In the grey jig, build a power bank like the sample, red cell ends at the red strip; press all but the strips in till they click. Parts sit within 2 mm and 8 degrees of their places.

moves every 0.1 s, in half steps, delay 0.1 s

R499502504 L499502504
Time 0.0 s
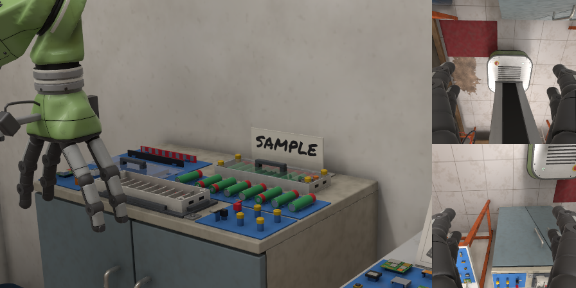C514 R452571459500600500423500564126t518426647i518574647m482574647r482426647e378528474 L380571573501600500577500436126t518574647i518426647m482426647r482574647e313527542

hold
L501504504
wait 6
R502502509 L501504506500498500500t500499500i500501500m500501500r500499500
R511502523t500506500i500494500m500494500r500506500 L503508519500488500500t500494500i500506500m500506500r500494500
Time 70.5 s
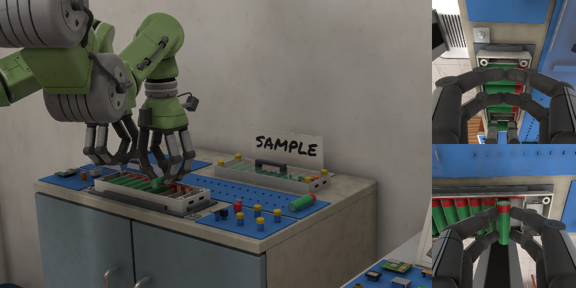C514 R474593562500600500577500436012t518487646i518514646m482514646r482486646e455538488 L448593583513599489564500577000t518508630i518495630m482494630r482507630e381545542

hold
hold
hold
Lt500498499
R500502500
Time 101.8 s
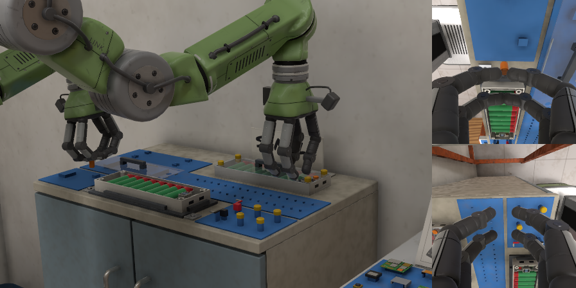C514 R530583535500600500436500423021t518482647i518518647m482518647r482482647e470537489 L438592591514599489564500577005t518510631i518490631m482496630r482506629e378546542

L591498421
L591500421
L591498421
L589498421
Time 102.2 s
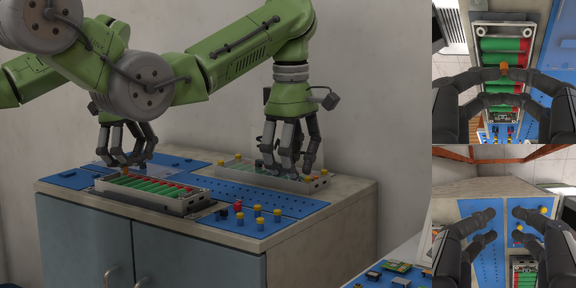C514 R530583535500600500436500423021t518482647i518518647m482518647r482482647e470537489 L458592574513599489564500577005t518510631i518490631m482495630r482506629e384547543

L589498421
L591500421
L586500426
L576498434
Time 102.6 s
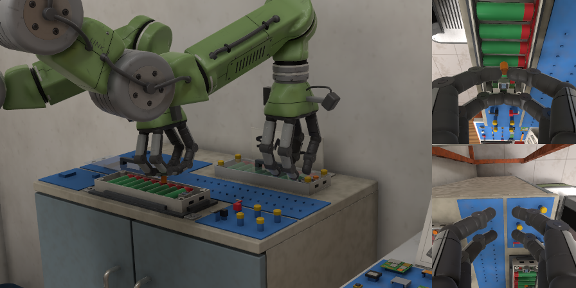C514 R530583535500600500436500423021t518482647i518518647m482518647r482482647e470537489 L478592557513599489564500577005t518510631i518490631m482495630r482506629e396546544

L555502452
L532508471
L512506486
L501500496
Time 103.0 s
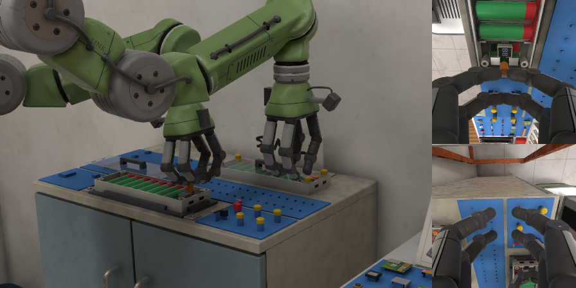C514 R530583535500600500436500423021t518482647i518518647m482518647r482482647e470537489 L489594548513599489564500577005t518510631i518490631m482495630r482506629e406544543

hold
hold
L499506504
L499512504500498500500
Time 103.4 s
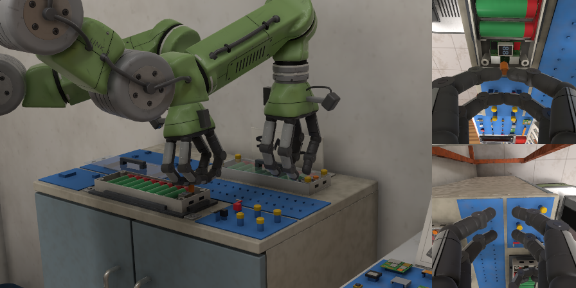C514 R530583535500600500436500423021t518482647i518518647m482518647r482482647e470537489 L489594548514598489564500577005t518510631i518490631m482495630r482506629e406544543

L498514501
L496512501
L496510499
L496508499
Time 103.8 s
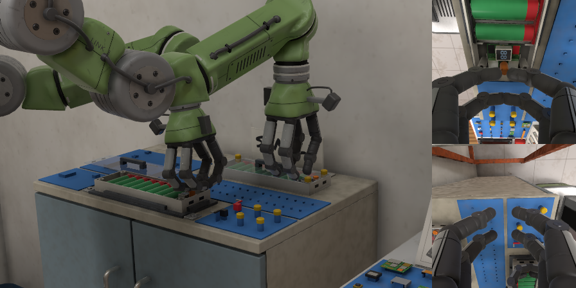C514 R530583535500600501436500423021t518482647i518518647m482518647r482482647e470537489 L490597549513598489564500577005t518510631i518490631m482495630r482506629e405544543

L498508500
L496510499
L496514499
L496518499
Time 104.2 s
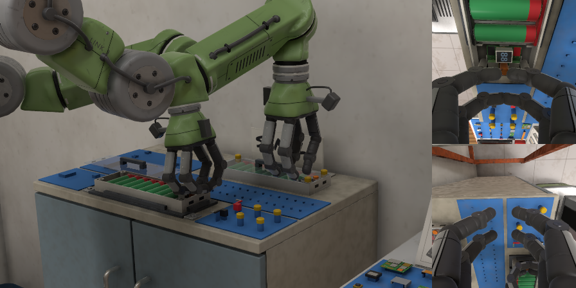C514 R530583535500600501436500423021t518482647i518518647m482518647r482482647e470537489 L490598549514598489563500577005t518510630i518489630m482495630r482506629e405545543

L494520501
L492520500i500515493
L494520499
L494518499
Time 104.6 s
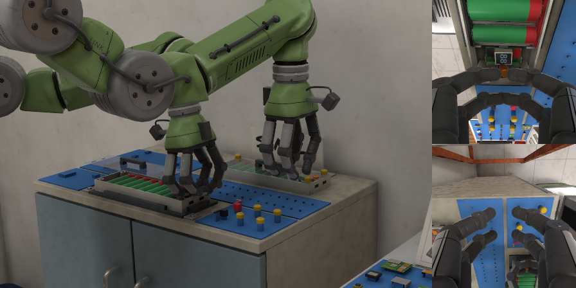C514 R530583535500600501436500423021t518482647i518518647m482518647r482482647e470537489 L490599549514598489564499577006t518510629i518489629m482495630r482506629e405545543

hold
hold
Rt500497501i500503501m500503501r500497501
Rt500484504i500516504m500516504r500484504
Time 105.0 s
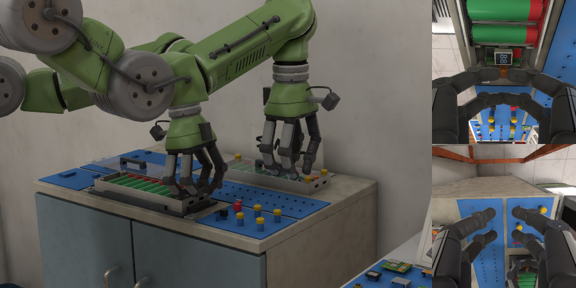C514 R530583535500600501436500423021t518482647i518518647m482518647r482482647e470537489 L490599549514599490564499577006t518510629i518488630m482495630r482506629e406545543

Rt500464504i500536504m500536504r500464504
Rt500455500i500547500m500548500r500455501
Rt500462496i500541496m500541496r500459496 Lt500492497
Rt500478495
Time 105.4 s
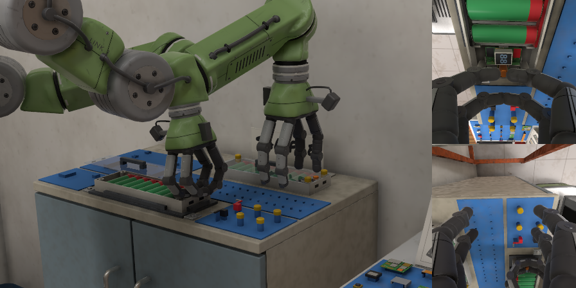C514 R530583535500600501436500423099t518442651i518557651m482558651r482444651e470537489 L490599549514599489564499577006t518510629i518488630m482495630r482506629e406545543

Rt500488497 Lm500513491r500487492
Lm500512491r500488492
Li500517491
R498500501500502500500t500507500i500498500m500498500r500502500 L494512499t500494498i500513494m500509494r500491494
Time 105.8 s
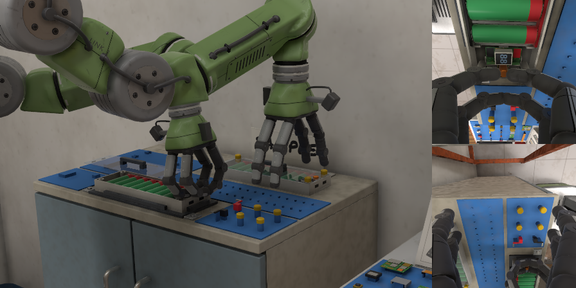C514 R530583535500600501436500423126t518424647i518574647m482573647r482427647e470537489 L490599549514599490564499577006t518510629i518488630m482495630r482506629e406545543

R493502502500510500500t500513500i500492500m500492500r500508500 L494504499t500498499i500505498m500503498r500497498
R488504505502522500500t500512500i500488500m500489500r500512500 L494496499t500501500i500500501m500499500r500501500
R482508508504536499500t500510499i500489499m500490499r500511499 L496490501i500499500m500498500r500502500
R475510508506546499500t500507499i500490499m500490499r500510499 L496486501t500502500i500497500
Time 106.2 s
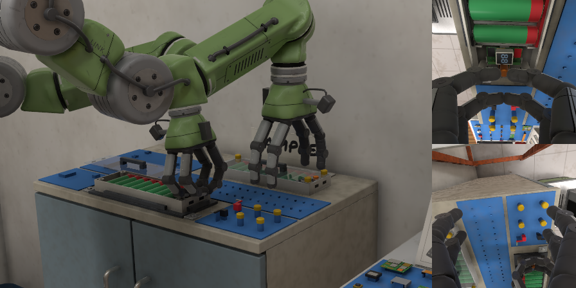C514 R528584536500600502427501431111t518437647i518564647m482564647r482437647e469538489 L489599549513599489564500577006t518511629i518488631m482494630r482507630e405545543

R471510509508554500500t500506500i500489500m500490500r500511500 L492476506t500503500i500497499m500498500r500502500
R468512513508560502500t500505500i500488500m500488500r500512500 L483470519502500500500t500507501i500493500m500491500r500509500
R468514515508564502500t500505500i500487500m500488500r500513499 L464476547501500502500m500489500r500510500
R468514515508566500500t500506500i500488495m500489497r500512495 L444488577503500505500t500504501i500497500r500508500
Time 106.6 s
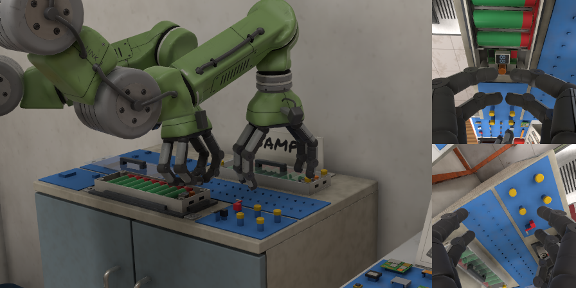C514 R523587538501600507405503468090t518445647i518551647m482552647r482450647e465543486 L487594552513599490564499577016t518515629i518483630m482489630r482512630e404544543

R466516514508568500500t500507500i500488490m500488492r500512489 L432494594503500505500t500502501i500499500r500504501
R466516514508568502500t500508500i500487485m500487486r500513485 L426494601505500505500r500502501
R468514515508566502500t500509497i500489489m500488487r500511489 L423494603505502505500
R470514513508562500500t500509492i500489493m500490491r500511494 L425492603505502505500
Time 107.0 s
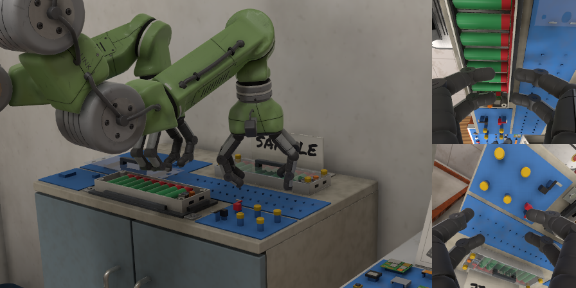C514 R516590542506599511402503519064t518454647i518533635m482535637r482467634e459547483 L472592573510599492564500577021t518519630i518481630m482482630r482518630e397545547

R473512510508556500500t500509489i500490498m500490496r500510498 L426492601506500508500
R477510511508548502500t500512487i500490499m500491499r500512500 L426494601506500508500
R482508508506536501500t500511491i500489500m500488500r500511500 L428494602505500505500
R486506505504526501500t500509495i500495500m500493500r500505500 L425494603505500505500
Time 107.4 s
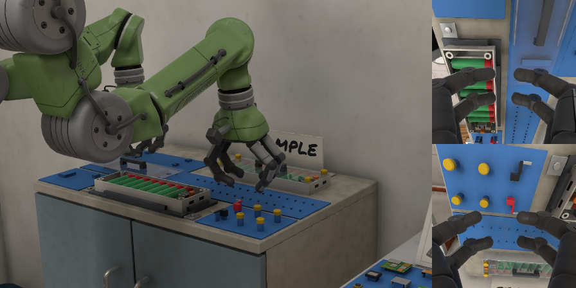C514 R511593544510599513417501556038t518468634i518522631m482523631r482479631e455549480 L456591595507600495564500577021t518519630i518481630m482482630r482518630e393544551

R491502502502514500500t500506499i500495500m500495500r500504500 L426492601506500508500
Rt500505500m500496500 L426492601506500508500
Rt500507500m500497500r500502500 L429492598505500505500
Rt500507500 L435492589505500505500
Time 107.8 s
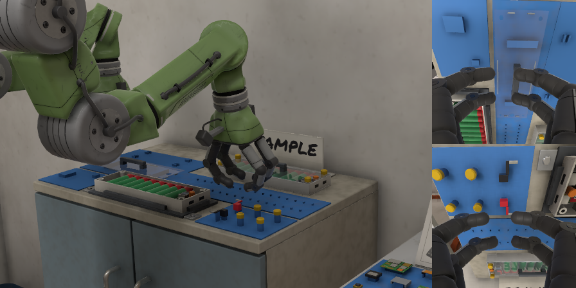C514 R509593545511598513422500563024t518476631i518516631m482516631r482484631e454550479 L440589617503600497564500577021t518519630i518481630m482482630r482518630e391541558

Rt500506500 L451494566505500505500
Rt500505500 L467496543
Rt500502498i500496498m500496498r500504498 L483498520
Rt500502500i500499500m500500499r500500499 L495498505
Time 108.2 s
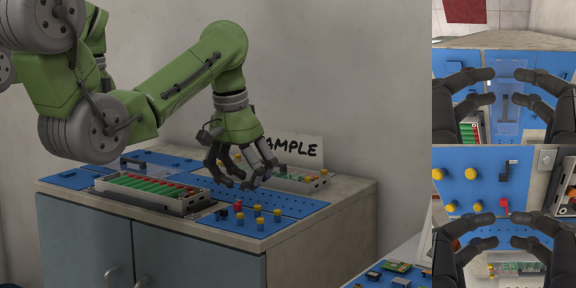C514 R509593545511598513422500563016t518483631i518515631m482515631r482485631e454550479 L430589630501600499564500577021t518519630i518481630m482482630r482518630e391539565

Rm500501500r500499500
Rm500502501r500498501 L500498498502500500500
R500502498i500501500
R498512500500502500500i500501500
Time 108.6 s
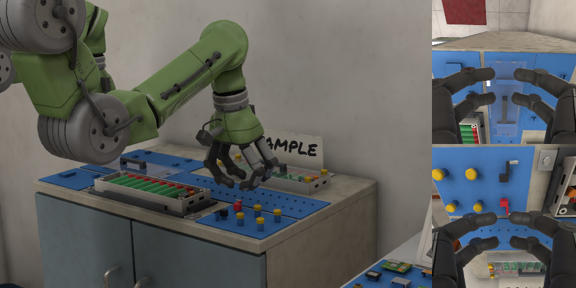C514 R509593545511598513422500563014t518485631i518514630m482515630r482485630e454550479 L430588631500600500564500577021t518519630i518481630m482482630r482518630e391539565

R496520499
R497524497
R499526498
R500520498
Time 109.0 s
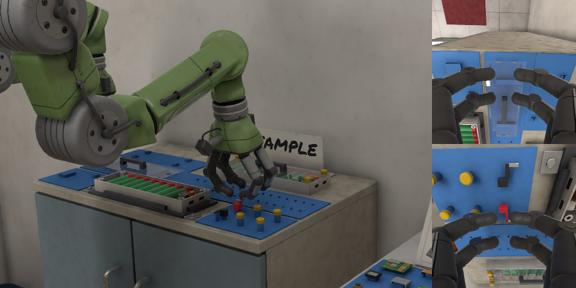C514 R509598545511599513423500563014t518485631i518515630m482515630r482485631e454550478 L430588631500600500564500577021t518519630i518481630m482482630r482518630e391539565

R499512498
hold
hold
hold
Rt500505500i500495500m500495500r500505500
